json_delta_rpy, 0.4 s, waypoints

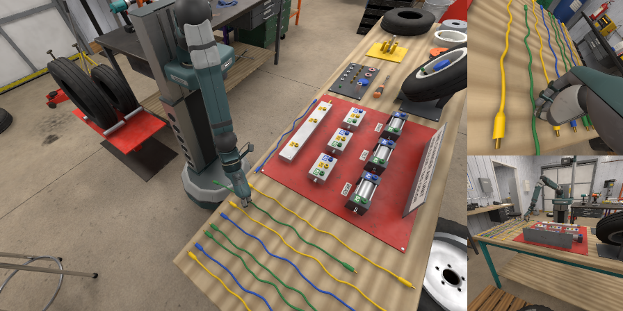R 569 -316 869, 1 0 -100, 83 -55 1, 2, tips 16 39 124, 23 55 125, 6 57 125. Base. Camera 811 -578 1570, -45 44 -78, 77 63 -8

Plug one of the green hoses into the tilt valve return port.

{"arm": {"position": {"x": -2.6, "y": 0.0, "z": 3.5}, "rotation": {"roll": 0.1, "pitch": 0.4, "yaw": 0.0}, "grip": 0.26, "thumb": {"thumb_x": -1.8, "thumb_y": -18.8, "thumb_z": 1.1}, "index": {"index_x": 0.5, "index_y": 10.1, "index_z": 0.0}, "middle": {"middle_x": 0.0, "middle_y": 8.5, "middle_z": 0.0}}}
